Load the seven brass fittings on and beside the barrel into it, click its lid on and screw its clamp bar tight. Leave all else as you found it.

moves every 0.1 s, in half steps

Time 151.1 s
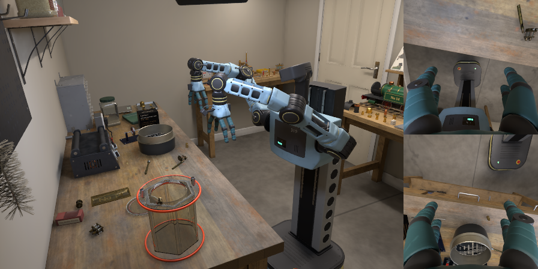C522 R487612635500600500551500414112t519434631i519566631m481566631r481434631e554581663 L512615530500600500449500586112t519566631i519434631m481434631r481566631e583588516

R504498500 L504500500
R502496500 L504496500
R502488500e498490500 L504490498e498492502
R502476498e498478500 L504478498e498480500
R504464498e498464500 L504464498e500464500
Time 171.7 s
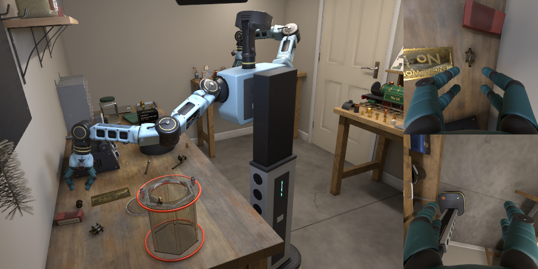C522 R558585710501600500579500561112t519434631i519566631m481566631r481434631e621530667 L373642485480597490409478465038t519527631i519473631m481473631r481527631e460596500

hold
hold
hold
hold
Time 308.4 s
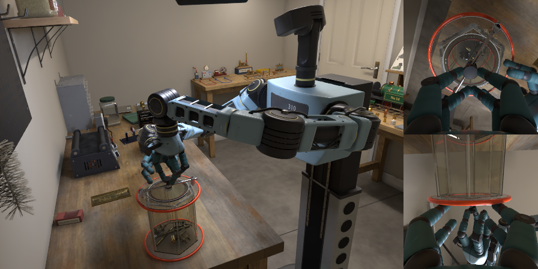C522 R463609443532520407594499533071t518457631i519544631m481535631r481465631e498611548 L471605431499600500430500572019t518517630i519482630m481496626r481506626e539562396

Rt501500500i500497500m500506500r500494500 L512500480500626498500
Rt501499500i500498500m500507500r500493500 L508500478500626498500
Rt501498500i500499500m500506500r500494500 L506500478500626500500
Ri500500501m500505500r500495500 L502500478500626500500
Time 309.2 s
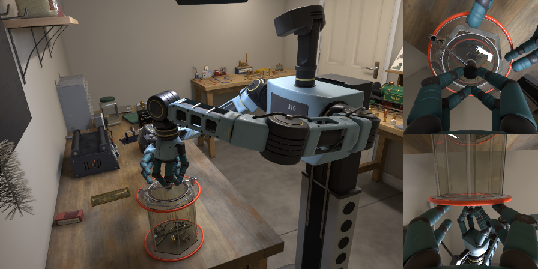C522 R463609443532520407594500533073t518456631i519545631m481545631r481455631e498611548 L472605425500600500551500586019t518517630i519482630m481496626r481506626e540564393

L486500482500626500500
Ri500502500m500501500r500499500 L484500486500626500500
L482500490500624500500t501480491i499534480r500480488
L484500494500608500500
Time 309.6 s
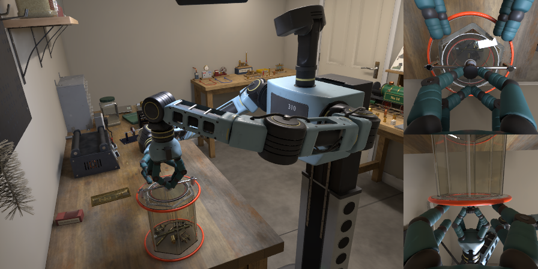C522 R463609443532520407594500533073t518455632i519545631m481546631r481454631e498611548 L469605423500600500596500526019t519517630i519482630m481496626r481506626e539564394

L488500496500586502500t500485495i499527487m500515492r500485492
Rr500499500 L492500498500554502500t499495499i500510497m500505498r500495498
Lt499501500i500499500m500499500r500501500
Lt499503500i500497500m500497500r500503500
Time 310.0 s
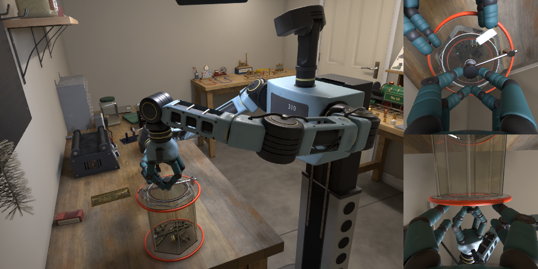C522 R463609443532520407594500533073t518455632i519545631m481546631r481454631e498611548 L468605423500600500600500496023t518519630i519480631m481494627r481508627e538564396

Lt500504500i500495500m500495500r500504500
Lt500507500i500494500m500487502r500512502
Lt500505500i500496500m500486503r500513503
L502500498t500502501m500487503r500512503
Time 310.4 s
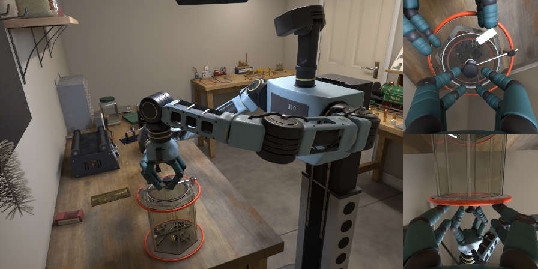C522 R463609443532520407594500533073t518455632i519545631m481546631r481453631e498611548 L468605423500600500600500496034t518525630i519475631m481484629r481516629e538564396

L502500498500496500500r500508502
L506500498500478500500m500495501
L508500500500452500500
L514500502500416500500
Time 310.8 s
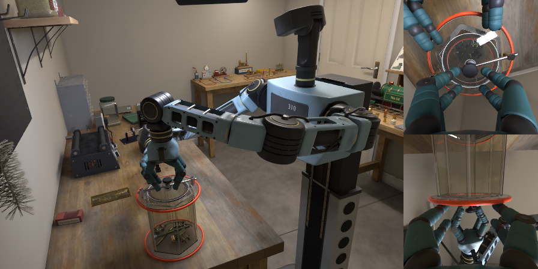C522 R463609443532520407594500533073t518455632i519545631m481546631r481453631e498611548 L469605423500600500599500510034t518525631i519475631m481476631r481524631e539564395

L518500504500386500500
L520500508500366500500
L520500512502358500500
L516500516502354500500e506490494
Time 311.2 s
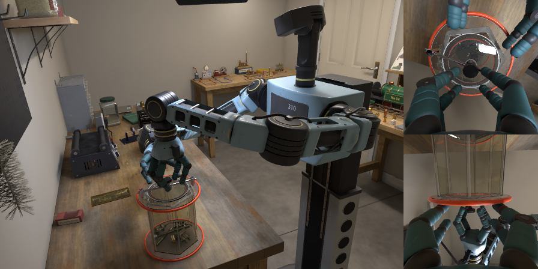C522 R463609443532520407594500533073t518455632i519545631m481546631r481453631e498611548 L471605424500600500569501573034t518525631i519475631m481476631r481524631e540564393

L514500518502352500500
L508500520502352500500
L506500522500352500500
L500500522500354500500
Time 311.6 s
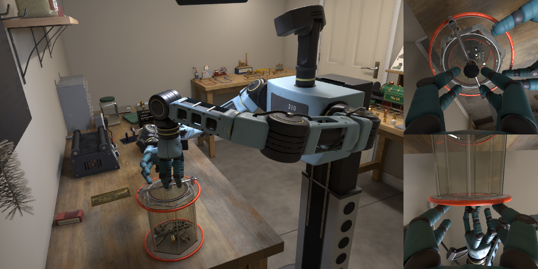C522 R463609443532520407594500533073t518455632i519545631m481546631r481453631e498611548 L473605427500600500505500600034t518525631i519475631m481476631r481524631e540563393

L496500522500354500500
L490500520502354500500
L486500518502352500500
L482500514502352500500
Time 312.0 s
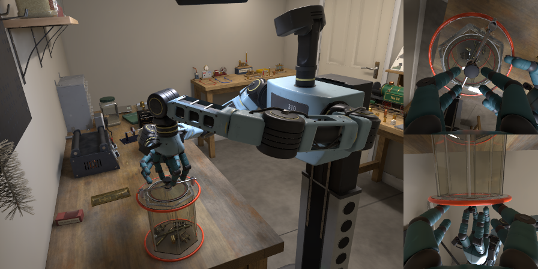C522 R463609443532520407594500533073t518455632i519545631m481546631r481453631e498611548 L471605431500600500424500565034t518525631i519475631m481476631r481524631e539562396

L480502510500352500500
L478502506500352500500
L478500502500354500500
L478500496500354500500
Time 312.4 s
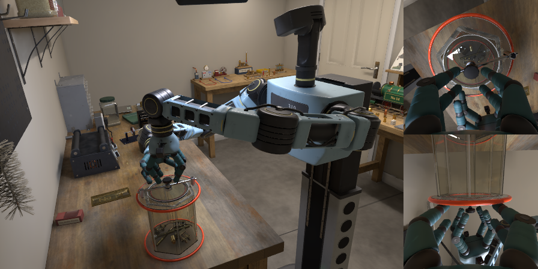C522 R463609443532520407594500533073t518455632i519545631m481546631r481453631e498611548 L468605432500600500400500490034t518525631i519475631m481476631r481524631e537561400

L480500492500354500500
L482500488500352500500
L484500484500356502500
L488500484500376502500
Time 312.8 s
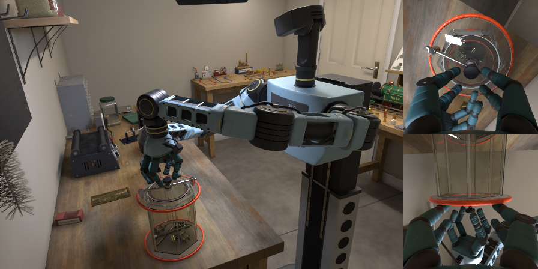C522 R463609443532520407594500533073t518455632i519545631m481546631r481453631e498611548 L464605430500600500438500422034t518525631i519475631m481476631r481524631e536561404

L492500484500402500500
L496500490500438500500
L498500494
L500500498500488500500
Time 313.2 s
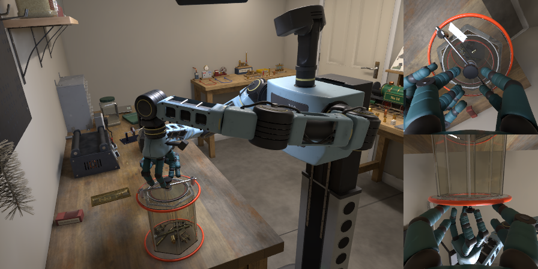C522 R463609443532520407594500533073t518455632i519545631m481546631r481453631e498611548 L464605429500600500468500405034t518525631i519475631m481476631r481524631e535561404

hold
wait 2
L500502498t500497500i500503500m500503500r500497500
Lt500492498i500511498m500510498r500490498
Lt500494499i500510500m500504500r500496500
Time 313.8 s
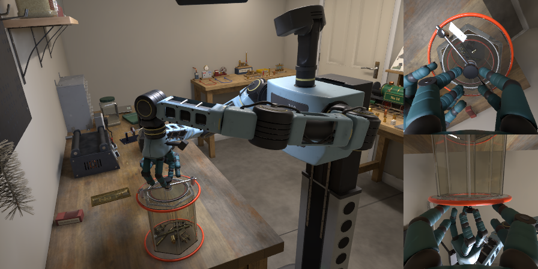C522 R463609443532520407594500533073t518455632i519545631m481546631r481453631e498611548 L463605429500600500469500405024t518520630i519480630m481481630r481519630e535561404

Lt500495500i500504500m500503501r500497501
Lt500502500i500497500m500502501r500498501
Lm500503501r500497501
Lt500493498i500512496m500510497r500490497
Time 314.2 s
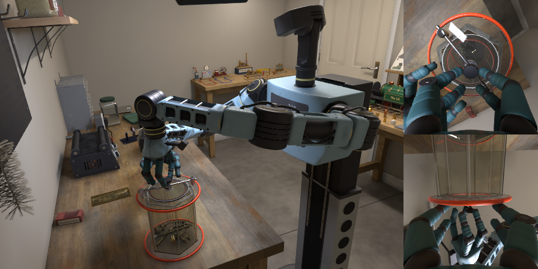C522 R463609443532520407594500533073t518455632i519545631m481546631r481453631e498611548 L463605429500600500469500405026t518521630i519479631m481483631r481517631e535561404

Lt500481493i500529488m500524488r500476488
Lt500473487i500540477m500535477r500465477
L500500500500502500500t500473486i500540475
L502500502500520500500i500539477m500524484r500476484
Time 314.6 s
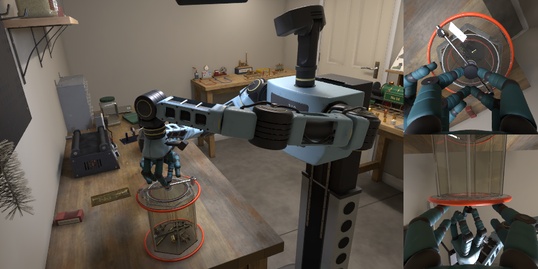C522 R463609443532520407594500533073t518455632i519545631m481546631r481453631e498611548 L463605429500600500468500405018t518517630i519483630m481495626r481505626e535561404

L504500506500542500500t501474488i500538477
L508500508500576500500t501475488m500523485r500477485
L512500510500602500500i500538477r500478485
L514500512500620500500t500476489i500537478m500522486r500478486
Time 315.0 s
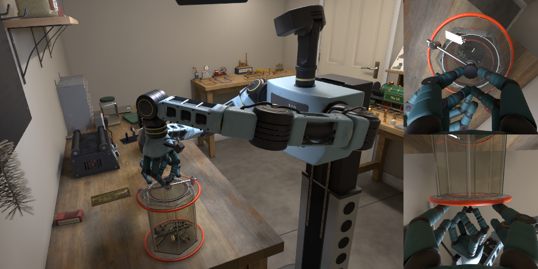C522 R463609443532520407594500533073t518455632i519545631m481546631r481453631e498611548 L464605430500600500433500426018t519517630i519483630m481495626r481505626e535561404

L518500512500628500500m500521486r500479486
L520500508500630500500t499477489i500536479
L522500504500630500500t499477490m500520487r500480487
L522500500500630500500
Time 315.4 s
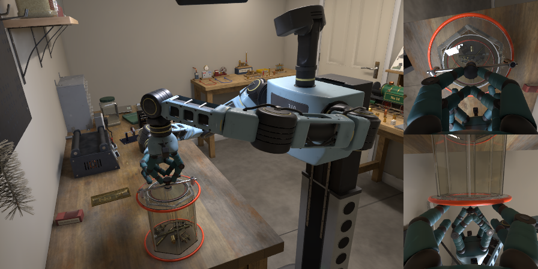C522 R463609443532520407594500533073t518455632i519545631m481546631r481453631e498611548 L467605432500600500401500487018t518517630i519483630m481495626r481505626e536561401

L522500498500632500500
L520500494500632500500i500535480
L518500490500632500500
L516500486500630500500t501478490i500534481m500519488r500481488
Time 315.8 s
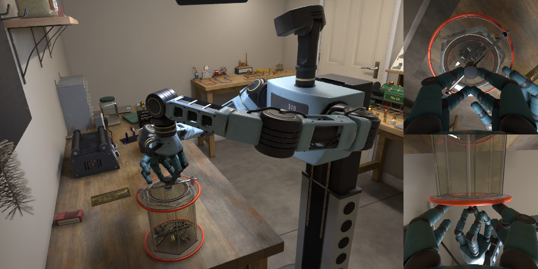C522 R463609443532520407594500533073t518455632i519545631m481546631r481453631e498611548 L470605431500600500417500556019t518517630i519483630m481495626r481505626e538562398

L516500484500632500500
L514500482500632500500m500519489
L510500480500632500500t500479491r500482489
L506500478500630500500
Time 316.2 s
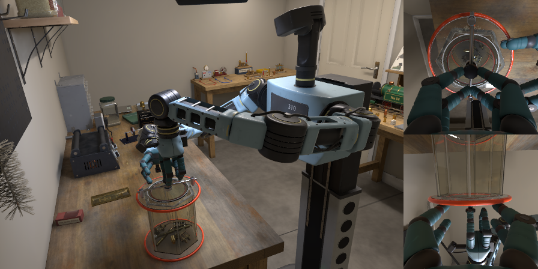C522 R463609443532520407594500533073t518455632i519545631m481546631r481453631e498611548 L472605429500600500466500594019t519517630i519483630m481495626r481505626e540563394

L502500476500630500500
L498500478500630500500
L494500478500632500500i500533482m500518489
L490500480500632500500
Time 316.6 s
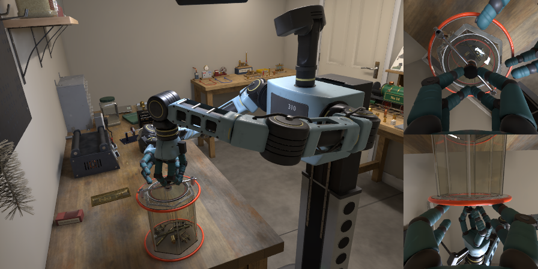C522 R463609443532520407594500533073t518455632i519545631m481546631r481453631e498611548 L472605425500600500545500589019t519517630i519483630m481495627r481505626e540564393

L488500482498632500500
L486500486498632500500
L484500488500628500500
L484500492500612500500
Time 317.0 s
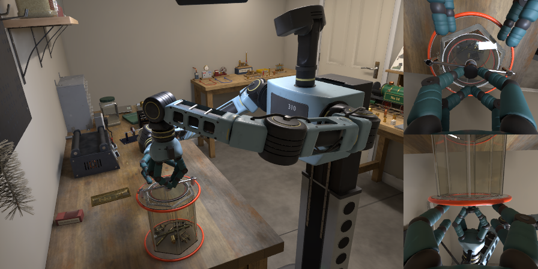C522 R463609443532520407594500533073t518455632i519545631m481546631r481453631e498611548 L470605423500600500589500546019t519517630i519483630m481495627r481505626e539564394

L488500494500588500500t500484494i500525488m500513492r500487492
L492500496500556502500t500495498i500509497m500505498r500495498
Lt500501500i500499500m500499500r500501500
Lt500503500i500497500m500497500r500503500
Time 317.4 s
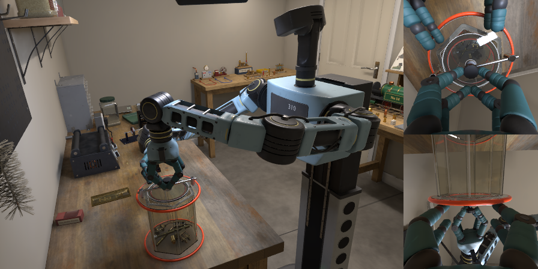C522 R463609443532520407594500533073t518455632i519545631m481546631r481453631e498611548 L468605423500600500600500508021t519519630i519481631m481494627r481506627e539565395

L500500498500504500500t500504500i500495500m500495500r500505500
Lt500507500i500493500m500487502r500512502
Li500496500m500486503r500514503
Lt500502500m500488503r500512503
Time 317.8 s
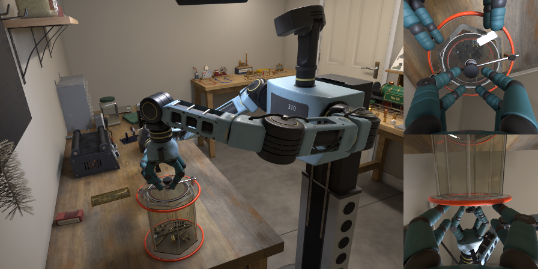C522 R463609443532520407594500533073t518455632i519545631m481546631r481453631e498611548 L468605422500600500600500507034t519526630i519475631m481483629r481516628e539564396

L502502500500496500500t500499500m500492502r500508502
L506502500500476500500t500499501r500505502
L510502502500450500500
L514500504500412500500
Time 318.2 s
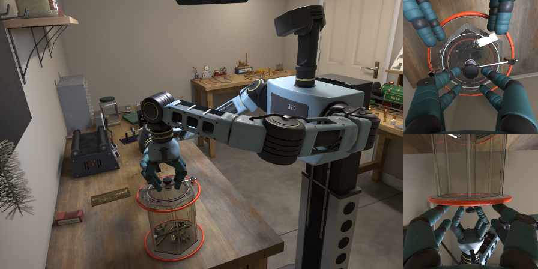C522 R463609443532520407594500533073t518455632i519545631m481546631r481453631e498611548 L469605423500600500599500517034t519525631i519475631m481476630r481524631e539565395

L518500506500382500500e508492488
L518500510502362500500
L518500514502354500500
L514500518502350500500
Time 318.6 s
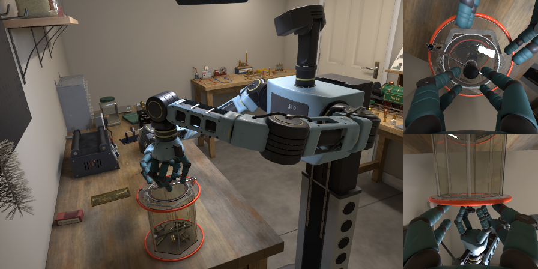C522 R463609443532520407594500533073t518455632i519545631m481546631r481453631e498611548 L471605424499600500566500575034t519525631i519475631m481476631r481525631e540563393

L512500520502348500500
L506500522500348498500
L502500522500348498500
L496500522500348500500
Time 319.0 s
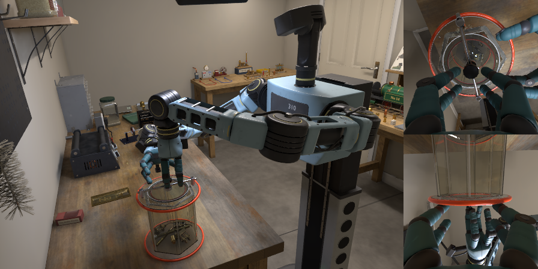C522 R463609443532520407594500533073t518455632i519545631m481546631r481453631e498611548 L472605428500600500479500598034t519525631i519475631m481476631r481525631e540563394

L490500522500348500500
L486500520500348500500
L482500516502350500500
L480500512502350500500
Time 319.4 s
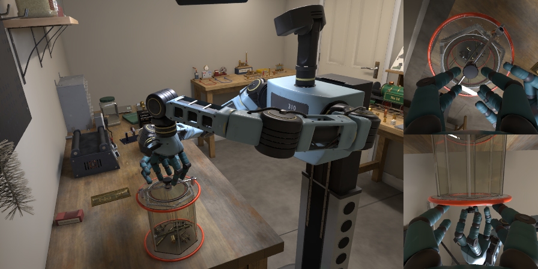C522 R463609443532520407594500533073t518455632i519545631m481546631r481453631e498611548 L470605431500600500413500550034t519525631i519475631m481476631r481525631e538562397

L478500506500350500500
L478500500500348500500
L478500496500348500500
L478500492500348500500
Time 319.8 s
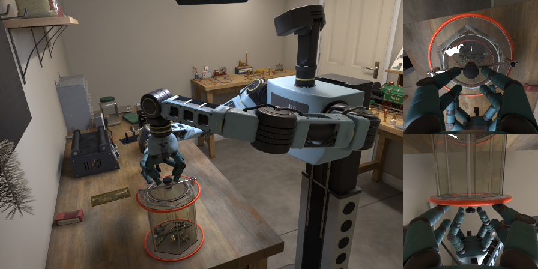C522 R463609443532520407594500533073t518455632i519545631m481546631r481453631e498611548 L466605432500600500405500470034t519525631i519475631m481476631r481525631e536561401

L480500488500348500500
L482502484500350500500
L486502480500352500500
L492500480500372500500
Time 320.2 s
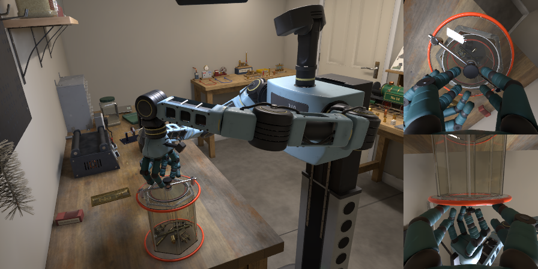C522 R463609443532520407594500533073t518455632i519545631m481546631r481453631e498611548 L464605429500600500457500410034t519525631i519475631m481476631r481525631e535561404

L496500482500398500500
L498500488500436500500
hold
L500500498500488500500
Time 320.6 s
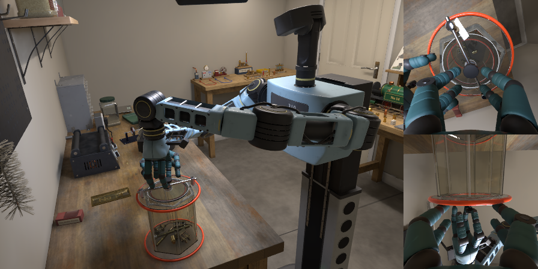C522 R463609443532520407594500533073t518455632i519545631m481546631r481453631e498611548 L463605428500600500491500400034t519525631i519475631m481476631r481525631e535561404

hold
L502500498
L502500498
Lt500498499i500502500m500502500r500496499
L504500496t500493498i500510498m500509498r500489497
Lt500495500i500504500m500504500r500495500
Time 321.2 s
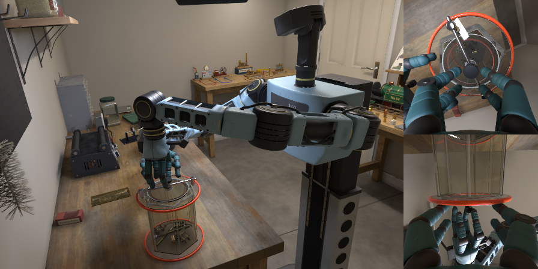C522 R463609443532520407594500533073t518455632i519545631m481546631r481453631e498611548 L463605428500600500493500400029t519523630i519478630m481478630r481521630e535561404

Li500503501m500503501r500497501
Lt500503501i500498501m500502501r500498501
Lm500503501r500496501
Lt500502500m500504500r500495500
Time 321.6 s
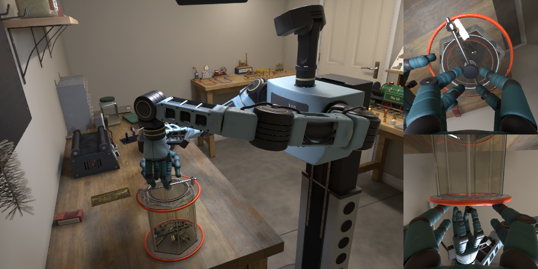C522 R463609443532520407594500533073t518455632i519545631m481546631r481453631e498611548 L463605428500600500493500400028t519522631i519479631m481482631r481517631e536561404

Lm500504500r500495500
Lm500505500r500495500
Lm500504500r500495500
Lm500504500r500495500
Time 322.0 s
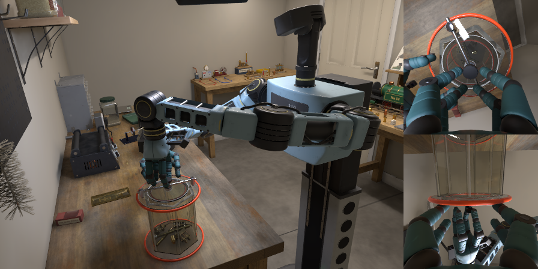C522 R463609443532520407594500533073t518455632i519545631m481546631r481453631e498611548 L463605427500600500493500400028t519523631i519478631m481487631r481511631e536561404

Lm500505500r500495500
Lr500495500
Lm500505500r500496500
Lm500505500r500497500
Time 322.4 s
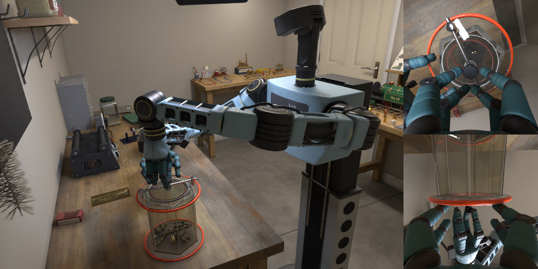C522 R463609443532520407594500533073t518455632i519545631m481546631r481453631e498611548 L463605427500600500493500400028t519523631i519478631m481491631r481506631e536561404

Lt500495499i500507498m500507497r500493497
Lt500484494i500524490m500522487r500477486
Lt500496500i500504500m500503499r500498499
Lt500496499i500508498m500510496r500490495
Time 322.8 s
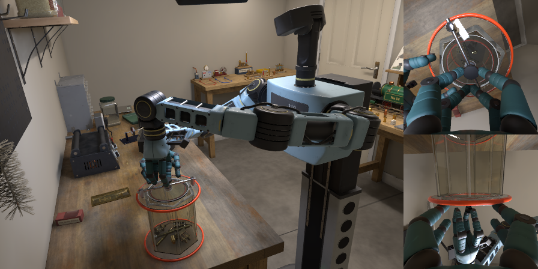C522 R463609443532520407594500533073t518455632i519545631m481546631r481453631e498611548 L463605428500600500493500400021t519519630i519482630m481494630r481505631e536561404

Lt500485494i500524489m500524485r500475484
Lt500475487i500538477m500537471r500463470
Lt500474487i500539475m500538469r500462468
L502498500500510500500t500477489i500536478m500535473r500464472
